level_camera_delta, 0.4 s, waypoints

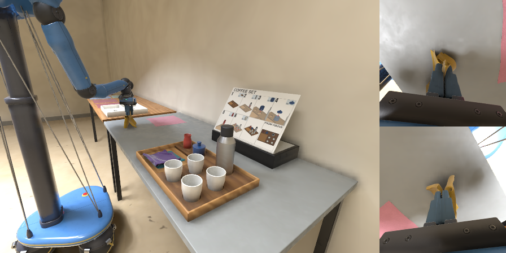R -460 316 1319, 0 100 0, -100 0 -8, 2. L -471 339 1420, 1 100 0, 100 -1 8, 7. Base. Camera 1233, 1 30 96, 100 -2 0

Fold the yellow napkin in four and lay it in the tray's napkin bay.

R500490500500500500499 L500490500500500500499 B500500500
